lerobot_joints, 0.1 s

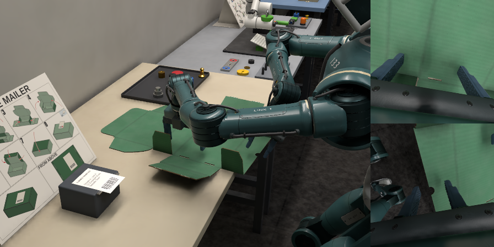R joints 85 11 -103 125 60 -89 27, 316 11 35, 34 2 -94, 94 0 34, 50. L joints 79 22 -86 75 85 -81 -38, 536 68 32, 0 -14 -99, -100 1 0, 110. Torso joints 336. Base. Camera -44 1186 752, 41 -79 -46, -89 -46 -1
{"right_j1.pos": 85.2, "right_j2.pos": 10.8, "right_j3.pos": -103.3, "right_j4.pos": 125.0, "right_j5.pos": 59.8, "right_j6.pos": -89.0, "right_j7.pos": 27.0, "right_grip.pos": 45, "left_j1.pos": 79.1, "left_j2.pos": 21.7, "left_j3.pos": -86.2, "left_j4.pos": 74.7, "left_j5.pos": 85.4, "left_j6.pos": -80.6, "left_j7.pos": -38.2, "left_grip.pos": 100, "t1.pos": 336.1, "forward.pos": 0.0, "left.pos": 0.0, "turn_left.pos": 0.0}

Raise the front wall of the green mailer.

{"right_j1.pos": 84.0, "right_j2.pos": 10.7, "right_j3.pos": -105.4, "right_j4.pos": 122.5, "right_j5.pos": 57.5, "right_j6.pos": -87.0, "right_j7.pos": 26.3, "right_grip.pos": 45, "left_j1.pos": 77.6, "left_j2.pos": 20.9, "left_j3.pos": -86.9, "left_j4.pos": 73.0, "left_j5.pos": 84.5, "left_j6.pos": -78.9, "left_j7.pos": -39.3, "left_grip.pos": 100, "t1.pos": 335.2, "forward.pos": -0.1, "left.pos": -0.1, "turn_left.pos": 0.0}
